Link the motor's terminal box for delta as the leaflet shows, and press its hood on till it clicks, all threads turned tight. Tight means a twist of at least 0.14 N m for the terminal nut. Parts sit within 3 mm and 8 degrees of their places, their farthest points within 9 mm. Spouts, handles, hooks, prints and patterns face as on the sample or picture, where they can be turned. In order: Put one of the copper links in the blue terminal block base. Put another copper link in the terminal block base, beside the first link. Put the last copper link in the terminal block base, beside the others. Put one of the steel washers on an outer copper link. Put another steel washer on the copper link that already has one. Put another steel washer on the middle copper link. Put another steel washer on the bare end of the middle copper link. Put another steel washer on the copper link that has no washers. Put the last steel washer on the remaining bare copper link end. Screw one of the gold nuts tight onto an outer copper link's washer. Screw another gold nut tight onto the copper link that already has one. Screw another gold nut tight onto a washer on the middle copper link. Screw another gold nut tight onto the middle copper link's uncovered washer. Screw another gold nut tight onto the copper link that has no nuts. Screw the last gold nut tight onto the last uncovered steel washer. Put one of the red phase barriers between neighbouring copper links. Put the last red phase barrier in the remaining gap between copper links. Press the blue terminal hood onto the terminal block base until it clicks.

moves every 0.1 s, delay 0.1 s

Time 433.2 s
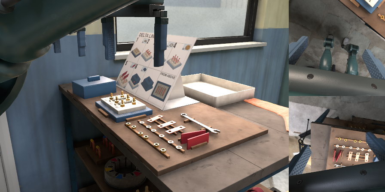C518 R495520369501600500419500558110e523478301 L441528444500600500581500441110e368488449

hold
B501502498
B504505494
B508511488
B512517481
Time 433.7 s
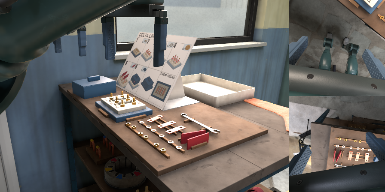C518 R495520370501600500420500560110e522478301 L442528446500600500580500440110e369488452

B516522475
B520526471
B523530467
B524533464
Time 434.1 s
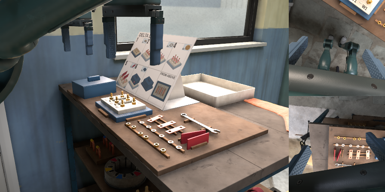C518 R494520375501600500425500566110e515478304 L448528455500600500575500433110e376488467

B526534461
B527535460
B528536458
B526535460
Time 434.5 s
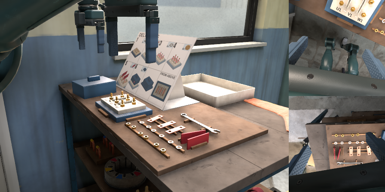C518 R493520381501600500433500574110e506478308 L457528466500600500566500425110e387488487

B526534461
B524532464
B521529468
B518525472
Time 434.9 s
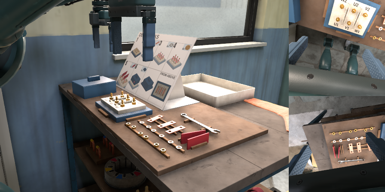C518 R493520387501600500442500581110e498478313 L466528476500600500558500418110e399488504

B515520477
B511515483
B507510489
hold
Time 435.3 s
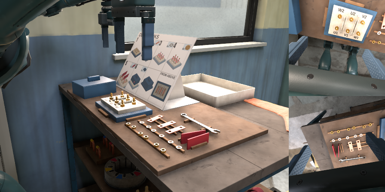C518 R494520390501600500446500584110e495478316 L471528480500600500554500416110e405488511

hold
hold
hold
hold
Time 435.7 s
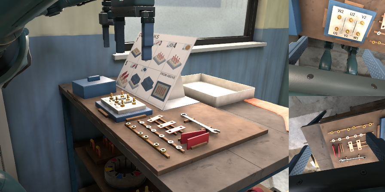C518 R494520390501600500446500584110e494478316 L471528480500600500553500415110e406488512

R502504503500500500460 L498500505
R505508505500500500460 L495499511
R510516510500499500460 L491499521
R515523515500499500460 L488498531
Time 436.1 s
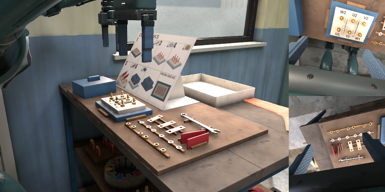C518 R496524392501600500446500584088e496479318 L469528484500600500553500415110e402488513

R520531521500499500460 L484498541
R523535524500499500460 L481497547
R525539526500499500461e512507525 L479497552
R525540526500499499500 L480497551
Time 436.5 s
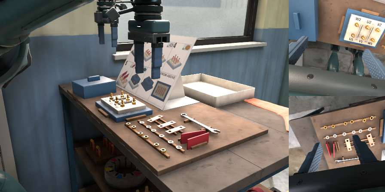C518 R505538402500600500444500583052e501482327 L461527503500600500553500415110e391491519

R525540526500498499500 L481497547
R525540526 L483497542
R525539526 L487498534e484499503
R525538525501499499500 L490499526
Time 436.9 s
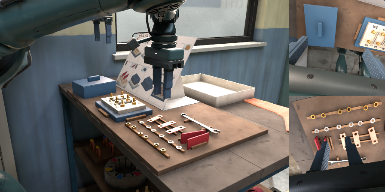C518 R514553412500600499443501582031e504487337 L454526519500600500553500415110e384492521

R522535522 L493499517
R519533518500499499500 L496499511
R513529513500499500500 L498499505
R507523508501499500500
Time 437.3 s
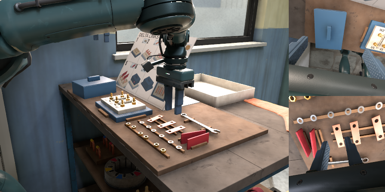C518 R523569421500600499442501581031e507496350 L452525526500600500553500415110e380492521

R503516503
R501510501
R500504500 L500500500
hold
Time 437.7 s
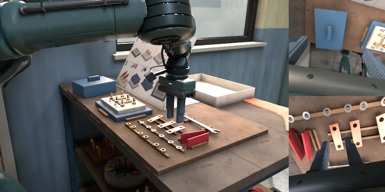C518 R523574422500600500441500581031e508498351 L452525526500600500553500415110e380492521

R500500500
hold
R500501500
R500503500
R501507500500499500500
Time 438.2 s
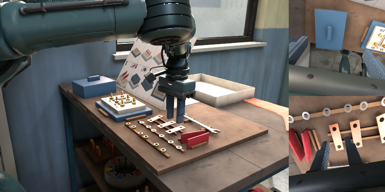C518 R523574422500600500441500581031e508499351 L452525526500600500553500415110e380492521

R502512501
R503515502
R502514501
R501511500499499500500e500502506
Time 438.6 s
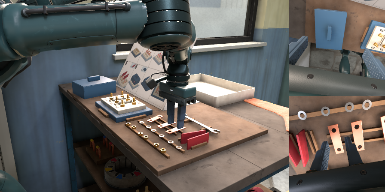C518 R524580423500600500441500580031e508502353 L452525526500600500553500415110e380492521

R501508500
R501505501
R500503500
hold
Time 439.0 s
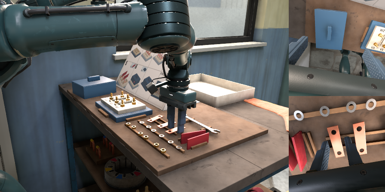C518 R524582423500600500440501580031e508502354 L452525526500600500553500415110e380492521

R500501500500500500483
hold
hold
hold
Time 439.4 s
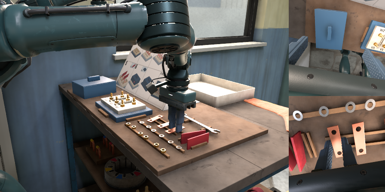C518 R524582423500600500440500580019e508502354 L451525526500600500553500415110e380492521

R501500499
R500497499500500499495
R500491500
R500480501500501500500
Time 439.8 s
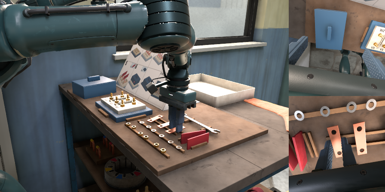C518 R524581423501600500440501580018e508502354 L452525526500600500553500415110e380492521

R499471502
R494467507
R487467515500501500500
R477475527500501500500
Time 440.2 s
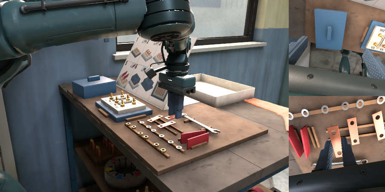C518 R522568426501600500441501581018e507495354 L452525526500600500553500415110e380492521

R469486536500501500500
R465495541500501500500e493493537
R464499541500502500500
R463500542
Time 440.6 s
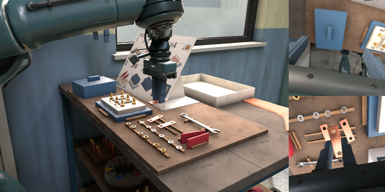C518 R507564442501600499443501582018e504492369 L452525526500600500553500415110e380492521

R464500542501501500500
R464500541501501500500
R464500542
R464499542500502500500
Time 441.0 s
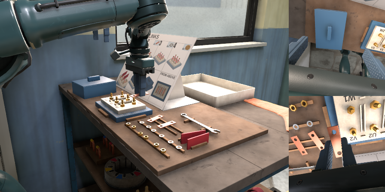C518 R492564459501600500444501583018e498494386 L452525526500600500553500415110e380492521

R464500541
R468501537501501500500e475503535
R473502532501501500500
R479503525
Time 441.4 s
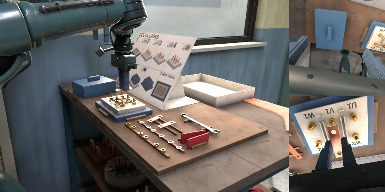C518 R478564474501600500446501584018e487496401 L452525526500600500553500415110e380492521

R484506518
R492508510
R497508504
R500505500
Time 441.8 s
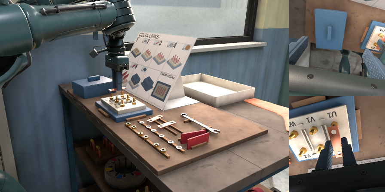C518 R474567479501600500446501584018e482499406 L452525526500600500553500415110e380492521

hold
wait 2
R500501500500501500500
R499502500
R498504499500501500500
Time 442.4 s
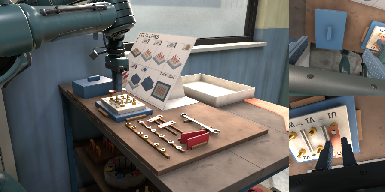C518 R474568479501600500447500585018e483499406 L452525526500600500553500415110e380492521

R498506499
R500506500
R500506500
R500506500
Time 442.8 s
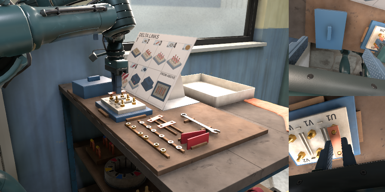C518 R473570479500600500447500585018e483500406 L452525526500600500553500415110e380492521

R500506500
R500505500
R500505500
R500504500
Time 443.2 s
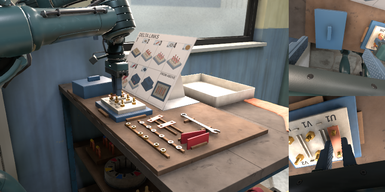C518 R473572479501600500447500585018e483501407 L452525526500600500553500415110e380492521

hold
hold
R500502500500500500510
R500502500500500500508
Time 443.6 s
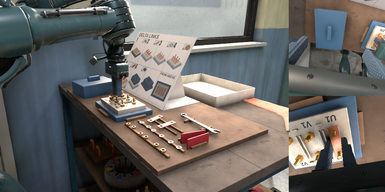C518 R473573479500600500447500585019e482502407 L452525526500600500553500415110e380492521

hold
hold
R500498500
R500494500
R501488499500500500505
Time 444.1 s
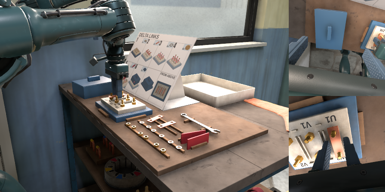C518 R473573479500600500447500585026e483502407 L452525526500600500553500415110e380492521

R503483497500499500500
R508481492500497500500
R518486483500495500500
R528492473500494500500
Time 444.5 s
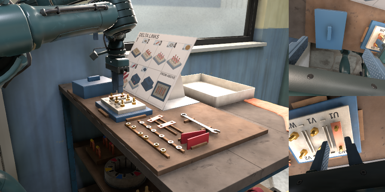C518 R475566477501600500445500583031e486497402 L452525526500600500553500415110e380492521

R535499467500494500500
R538503464500493501500
R538504463499493501500e522498465
R537504463499493500500e519498465
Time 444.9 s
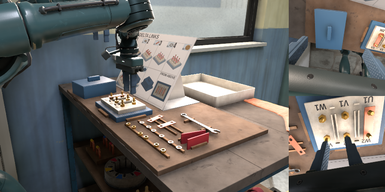C518 R488566465500600501438500579031e495496391 L452525526500600500553500415110e380492521

R537505464500493500500e517500465
R535507466500493500500e514502468
R530511471499494500500
R522515479499495500500
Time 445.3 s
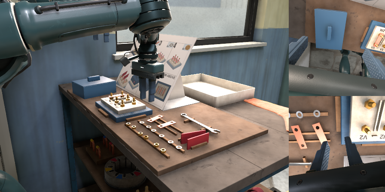C518 R506568449500600500429500571031e503497374 L452525526500600500553500415110e380492521

R512519488500496500500
R505520495500497500500
R501516499
R500509500500499499500
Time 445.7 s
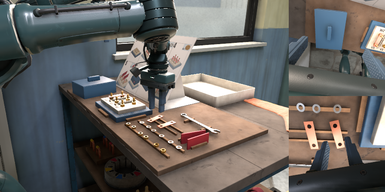C518 R511576444500600500426500567031e505501372 L452525526500600500553500415110e380492521

R499504501
hold
R500500500
hold
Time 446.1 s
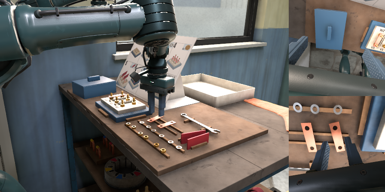C518 R510578444501600500425500566031e504501372 L452525526500600500553500415110e380492521

hold
R499503500
R498506500
R497508500
R498508500
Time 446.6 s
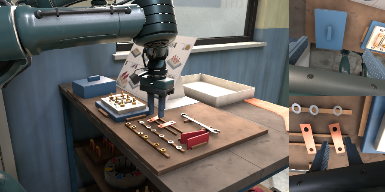C518 R510580444501600500425500567031e505502373 L452525526500600500553500415110e380492521

R498507500500500501500
R499506500
hold
hold
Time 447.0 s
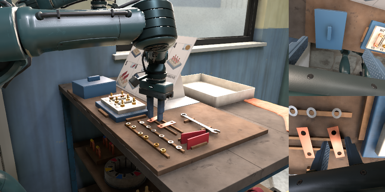C518 R509582444500600500425500567031e505504373 L452525526500600500553500415110e380492521

R501500500500500500483
hold
R500500500
hold
hold
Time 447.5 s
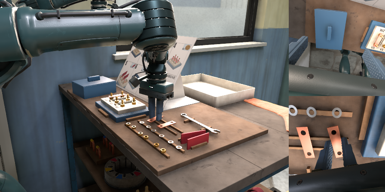C518 R509582444500600500425500567019e505504373 L452525526500600500553500415110e380492521

hold
R500499500500500500495
R500496500
R500491500
R500481500500502500500
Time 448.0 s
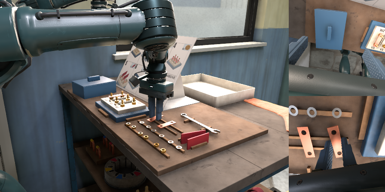C518 R509581444500600500425500567018e505503373 L452525526500600500553500415110e380492521

R499472501500504500500
R494467506500505500500
R486467513500506500500
R474477522499507500500e490483521
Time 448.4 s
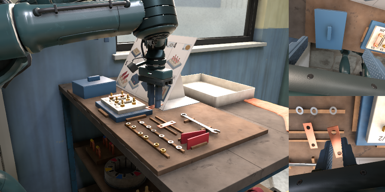C518 R507568447500600500430500572018e504497373 L452525526500600500553500415110e380492521

R464486530499508500500e487490530
R460494535500509500500e485497534
R461499534501509500500e483498534
R463501531501507500500e483500531
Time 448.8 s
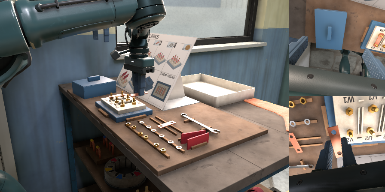C518 R491564460500600500440500580018e497494387 L452525526500600500553500415110e380492521

R469502526500506500500
R476504520500505500500
R483507514500504500500
R491508508
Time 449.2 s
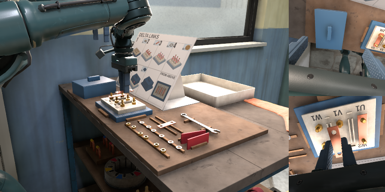C518 R481565468500600499445501584018e492495395 L452525526500600500553500415110e380492521

R497508503501501500500
hold
hold
R501500499
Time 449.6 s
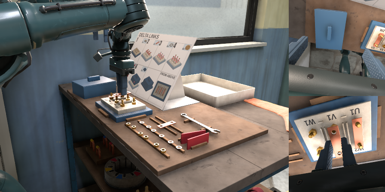C518 R479568469500600500447500585018e491496397 L452525526500600500553500415110e380492521

hold
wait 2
R500501500
R500502501499501500500
R500503501
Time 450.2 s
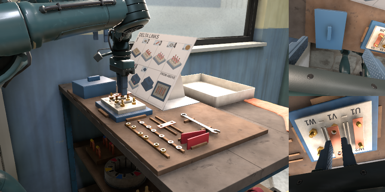C518 R479568469500600500447500585018e491497397 L452525526500600500553500415110e380492521

R500505500500501500500
R500506500
R500506500
R500505500
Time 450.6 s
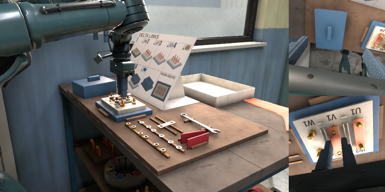C518 R479570469500600500448500585018e491498397 L452525526500600500553500415110e380492521

R500506500
R500506500
R499506500
R499504500
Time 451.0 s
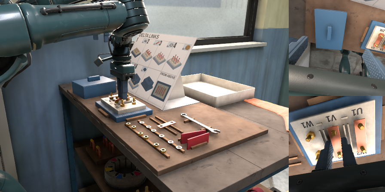C518 R479572469500600500448500585018e491499397 L452525526500600500553500415110e380492521

hold
hold
R500502500500500500510
R500502500500500500508
